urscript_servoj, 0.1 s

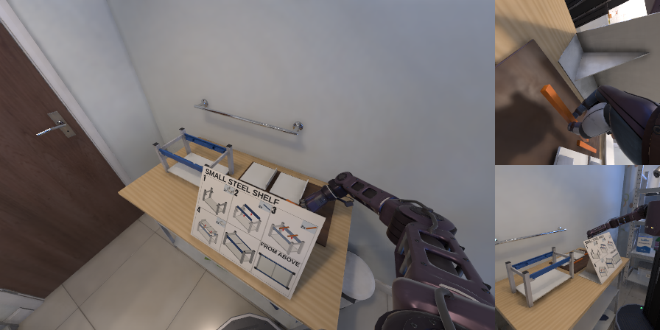R joints 51 55 -72 53 130 -75 -154, 476 -323 52, 42 26 -87, -53 85 0, 1, tips 11 30 105, 14 50 107, 6 38 54, -8 36 48, -18 34 44. Torso joints 736. Base. Camera 133 -19 663, 73 -13 -67, -18 -98 0
servoj([0.8843, 0.9642, -1.2548, 0.9268, 2.2640, -1.3004, -2.6806])
rq_move(251)
set_thumb([0.011, 0.030, 0.105])
set_index([0.014, 0.050, 0.107])
set_middle([0.006, 0.038, 0.054])
set_ring([-0.008, 0.036, 0.048])
set_little([-0.018, 0.034, 0.044])
set_torso([0.736])
set_base([0.000, 0.000, 0.0000])

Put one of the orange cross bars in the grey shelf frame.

servoj([0.9695, 1.0659, -1.2893, 1.0947, 2.2753, -1.2994, -2.5670])
rq_move(255)
set_thumb([0.013, 0.041, 0.102])
set_index([0.015, 0.039, 0.103])
set_ring([-0.008, 0.035, 0.047])
set_little([-0.017, 0.034, 0.043])
